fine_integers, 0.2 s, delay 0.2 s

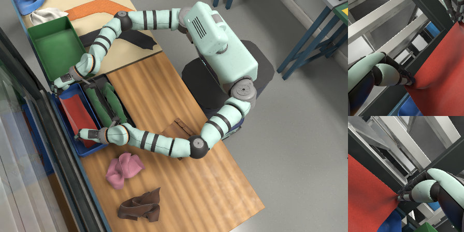R 832 -173 895, 52 0 -85, 85 -1 52, 0, tips 15 38 105, 19 44 106, 5 36 104. L 823 45 881, 51 -32 -80, -73 33 -60, 0, tips 12 -40 104, 18 -39 104, 3 -41 107. Base. Camera 741 506 1938, -27 -31 -91, -87 49 8
83196,-17340,89452,19153,19041,5390,0,1461,3840,10502,1934,4370,10604,546,3591,10437,82289,4544,88086,-14593,23265,-8258,0,1154,-4020,10434,1838,-3898,10445,334,-4140,10703,0,0,0

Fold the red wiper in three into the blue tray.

84583,-17297,91158,19067,18970,5494,0,1516,6265,9413,1527,2457,9696,399,3098,10125,83249,4581,89137,-14401,23251,-8415,0,1519,-6238,9455,1524,-2534,9793,420,-3050,10123,-2,4,0
